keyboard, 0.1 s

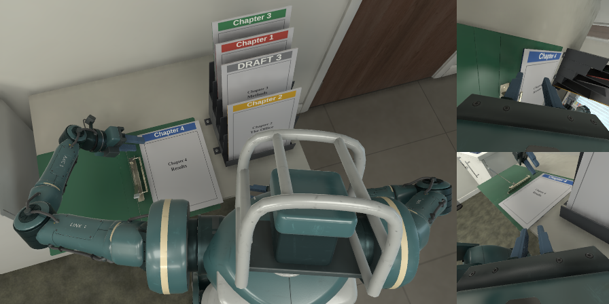R 112 1153 332, -82 50 27, 31 1 95, 20. L -234 1187 495, 72 66 21, 64 -75 20, 40. Base. Camera 1235, 4 93 37, 100 -5 0

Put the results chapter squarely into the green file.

-
